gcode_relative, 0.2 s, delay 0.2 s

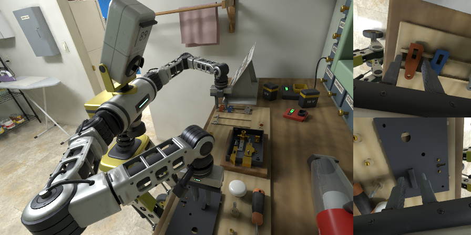R 400 -266 67, 0 0 -100, -100 8 0, 26. L 385 333 30, 0 1 -100, 100 -8 0, 38. Base. Camera 491 -573 539, -33 79 -52, 94 31 -14

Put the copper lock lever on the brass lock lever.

T2 G91 G1 X0.0 Y0.2 Z0.6 A0.0 B0.0 C0.0 S0.0
